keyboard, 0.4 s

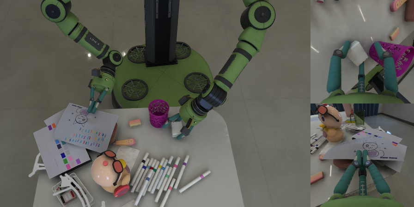R -233 908 609, -27 18 -94, -86 -49 15, 4. L 68 956 563, -53 85 -4, -84 -53 -7, 65. Camera 980, 0 82 58, 100 0 0

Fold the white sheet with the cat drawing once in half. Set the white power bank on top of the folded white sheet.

R> d32 r55 s1 i13 q5 l3 z3 L> d8 r26 s4 q11 x11
